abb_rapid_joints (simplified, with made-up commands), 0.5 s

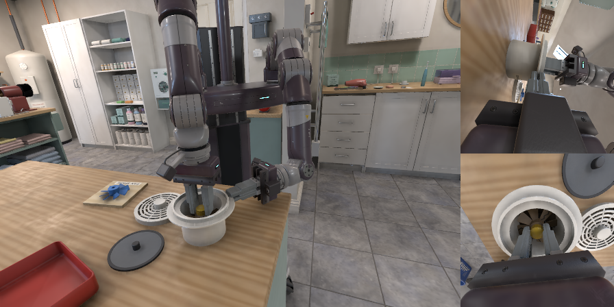R joints 10 47 23 84 0 26 -154, 482 -266 67, 0 0 -100, -59 -80 0, 26. L joints -22 80 32 52 -59 -80 104, 471 -185 72, 17 -99 -2, 1 -2 100, 4. Torso joints 766. Base. Camera 941 -335 374, -89 29 -36, 33 94 -7
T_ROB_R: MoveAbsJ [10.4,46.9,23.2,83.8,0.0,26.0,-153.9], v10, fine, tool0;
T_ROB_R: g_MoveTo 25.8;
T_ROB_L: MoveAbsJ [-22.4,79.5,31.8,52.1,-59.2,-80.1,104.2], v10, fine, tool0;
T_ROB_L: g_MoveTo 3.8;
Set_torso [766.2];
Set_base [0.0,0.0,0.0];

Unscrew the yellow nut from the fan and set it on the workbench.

T_ROB_R: MoveAbsJ [10.5,47.0,23.2,83.5,0.4,26.1,-135.7], v10, fine, tool0;
T_ROB_R: g_MoveTo 41.1;
T_ROB_L: MoveAbsJ [-22.4,79.2,31.9,52.5,-59.1,-79.6,104.6], v10, fine, tool0;
T_ROB_L: g_MoveTo 0.3;
